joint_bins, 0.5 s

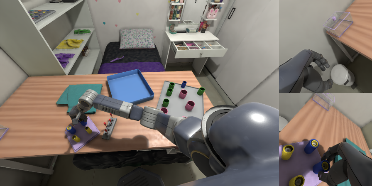R joints -8 48 -47 61 39 -60 -7, 536 140 62, -1 1 -100, 58 82 0, 25, tips 16 26 124, 24 66 125, 7 66 125, -10 43 56, -22 41 51. L joints 85 26 -43 118 10 -100 19, 342 495 166, 0 0 -100, -61 -80 0, 29, tips 14 -25 124, 24 -69 125, 6 -69 125, -10 -40 66, -21 -39 60. Torso joints 656. Base. Head -26 49. Camera 104 -33 665, 59 -29 -75, -44 -90 0

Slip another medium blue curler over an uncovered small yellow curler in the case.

128 128 128 127 128 129 128 104 128 118 129 128 138 129 128 137 129 128 127 129 128 127 129 128 128 128 128 128 128 128 77 128 128 128 128 128 128 128 128 128 128 128 128 128 128 128 128 128 128 128 128 128
